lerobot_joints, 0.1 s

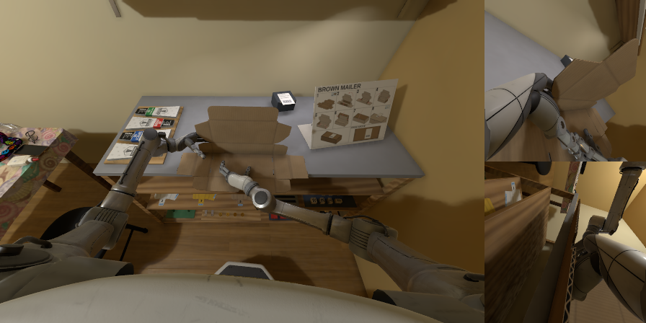R joints 28 23 -72 83 -72 -25 41, 581 77 832, 94 9 -33, -5 99 12, 104, tips 9 -10 133, 26 112 135, 6 112 136, -11 113 131. L joints 19 30 -4 83 99 -64 17, 635 204 913, -24 -94 -23, -97 21 12, 104, tips 9 10 133, 25 -110 136, 6 -112 136, -11 -113 131. Torso joints 801. Base. Head 5 53. Camera 128 8 1491, 60 5 -80, 9 -100 0
{"right_j1.pos": 28.1, "right_j2.pos": 23.4, "right_j3.pos": -72.2, "right_j4.pos": 82.6, "right_j5.pos": -72.0, "right_j6.pos": -24.7, "right_j7.pos": 41.0, "right_grip.pos": 100, "right_thumb_x.pos": 8.7, "right_thumb_y.pos": -10.1, "right_thumb_z.pos": 133.0, "right_index_x.pos": 25.6, "right_index_y.pos": 112.3, "right_index_z.pos": 134.9, "right_middle_x.pos": 6.4, "right_middle_y.pos": 112.3, "right_middle_z.pos": 135.5, "right_ring_x.pos": -11.4, "right_ring_y.pos": 113.2, "right_ring_z.pos": 131.3, "left_j1.pos": 19.4, "left_j2.pos": 29.9, "left_j3.pos": -4.3, "left_j4.pos": 82.9, "left_j5.pos": 99.0, "left_j6.pos": -64.4, "left_j7.pos": 16.8, "left_grip.pos": 100, "left_thumb_x.pos": 8.7, "left_thumb_y.pos": 10.1, "left_thumb_z.pos": 133.0, "left_index_x.pos": 24.7, "left_index_y.pos": -109.6, "left_index_z.pos": 135.7, "left_middle_x.pos": 6.5, "left_middle_y.pos": -112.5, "left_middle_z.pos": 135.6, "left_ring_x.pos": -11.3, "left_ring_y.pos": -113.2, "left_ring_z.pos": 131.3, "t1.pos": 800.6, "forward.pos": 0.0, "left.pos": 0.0, "turn_left.pos": 0.0, "pan.pos": 5.1, "tilt.pos": 52.7}

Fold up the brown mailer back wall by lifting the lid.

{"right_j1.pos": 28.1, "right_j2.pos": 23.3, "right_j3.pos": -72.4, "right_j4.pos": 82.2, "right_j5.pos": -72.0, "right_j6.pos": -24.6, "right_j7.pos": 41.2, "right_grip.pos": 100, "right_thumb_x.pos": 8.6, "right_thumb_y.pos": -8.9, "right_thumb_z.pos": 133.8, "right_index_x.pos": 30.4, "right_index_y.pos": 113.5, "right_index_z.pos": 134.8, "right_middle_x.pos": 6.4, "right_middle_y.pos": 112.5, "right_middle_z.pos": 135.5, "right_ring_x.pos": -11.4, "right_ring_y.pos": 113.0, "right_ring_z.pos": 131.4, "left_j1.pos": 18.0, "left_j2.pos": 29.9, "left_j3.pos": -4.1, "left_j4.pos": 84.5, "left_j5.pos": 99.7, "left_j6.pos": -66.3, "left_j7.pos": 9.2, "left_grip.pos": 100, "left_thumb_x.pos": 8.8, "left_thumb_y.pos": 10.0, "left_thumb_z.pos": 133.1, "left_index_x.pos": 24.6, "left_index_y.pos": -113.5, "left_index_z.pos": 134.3, "left_middle_x.pos": 6.4, "left_middle_y.pos": -112.0, "left_middle_z.pos": 135.4, "left_ring_x.pos": -11.4, "left_ring_y.pos": -113.2, "left_ring_z.pos": 131.3, "t1.pos": 800.2, "forward.pos": 0.0, "left.pos": 0.0, "turn_left.pos": 0.0, "pan.pos": 5.2, "tilt.pos": 52.7}
